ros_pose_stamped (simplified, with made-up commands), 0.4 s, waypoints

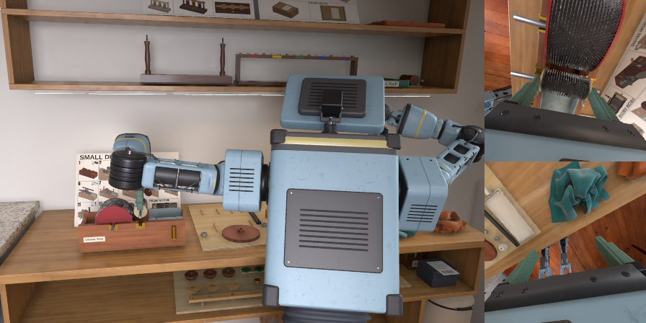R 381 -204 280, 0 0 -100, 0 -100 0, 110. L 238 636 155, 0 -1 -100, 95 31 0, 90. Base. Camera -1116 146 654, 97 9 -24, 10 -99 2
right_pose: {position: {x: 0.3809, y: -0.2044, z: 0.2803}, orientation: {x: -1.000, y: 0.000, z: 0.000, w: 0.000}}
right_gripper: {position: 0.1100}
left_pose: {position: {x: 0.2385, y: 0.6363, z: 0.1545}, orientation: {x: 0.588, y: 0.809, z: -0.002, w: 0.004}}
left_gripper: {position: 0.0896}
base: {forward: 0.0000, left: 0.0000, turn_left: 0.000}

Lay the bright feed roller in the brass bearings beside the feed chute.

right_pose: {position: {x: 0.3808, y: -0.2045, z: 0.2803}, orientation: {x: -1.000, y: 0.000, z: 0.000, w: 0.000}}
left_pose: {position: {x: 0.2385, y: 0.6374, z: 0.1454}, orientation: {x: 0.589, y: 0.808, z: -0.002, w: 0.003}}
left_gripper: {position: 0.0796}
base: {forward: 0.0001, left: -0.0004, turn_left: 0.000}
